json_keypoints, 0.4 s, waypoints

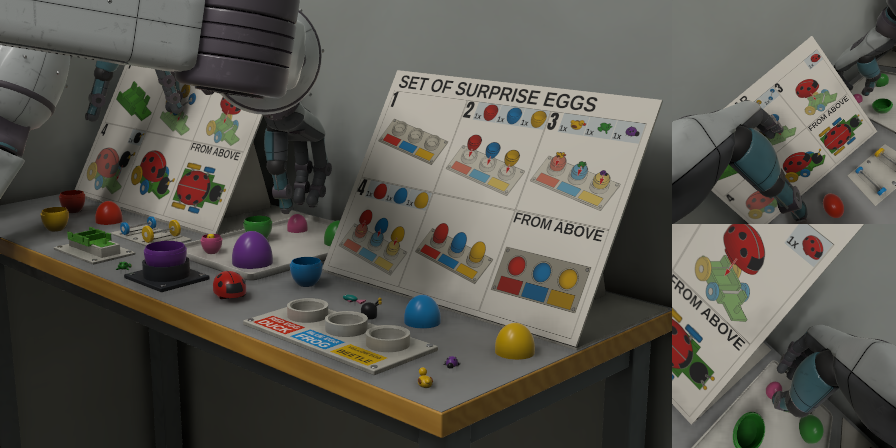R 826 48 58, 0 1 -100, 90 43 0, 32, tips 22 32 153, 33 84 154, 9 84 155. L 673 304 181, 0 0 -100, -100 0 0, 119, tips 21 13 152, 30 -130 154, 6 -130 154. Camera -27 -1413 464, 52 82 -26, 84 -54 -1
{"right": {"points": [826.2, 47.0, 177.5, 802.9, 36.7, 57.4, 849.8, 59.2, 57.6], "thumb": [21.5, 31.8, 153.1], "index": [33.3, 84.3, 154.3], "middle": [8.9, 84.1, 154.8]}, "left": {"points": [673.1, 304.3, 301.3, 603.6, 304.2, 181.3, 742.6, 304.2, 181.3], "thumb": [21.3, 13.5, 151.9], "index": [29.9, -129.6, 153.6], "middle": [5.8, -130.1, 154.5]}}

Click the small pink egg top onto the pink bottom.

{"right": {"points": [826.7, 46.9, 147.9, 803.5, 36.6, 27.8, 850.1, 59.0, 28.0], "thumb": [21.5, 31.4, 153.2], "index": [33.8, 84.2, 154.4], "middle": [8.9, 83.9, 154.8]}, "left": {"points": [673.2, 304.3, 301.4, 603.8, 304.2, 181.4, 742.8, 304.2, 181.4]}}
